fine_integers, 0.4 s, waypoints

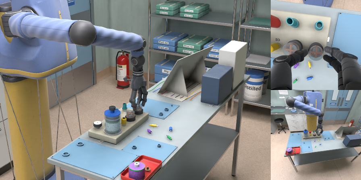R 675 31 58, 0 0 -100, -5 100 0, 50, tips 0 -37 177, 15 36 178, -15 36 178. Base. Camera 1766 -1875 1052, -46 80 -38, 87 50 0
67461,3109,5761,754,-31373,-48,4989,0,-3677,17685,1517,3552,17786,-1517,3573,17826,0,0,0

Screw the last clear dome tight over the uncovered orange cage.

67623,3104,5769,13083,-28502,-55,4961,0,-3690,17682,1517,3588,17781,-1517,3545,17820,-1,-2,1
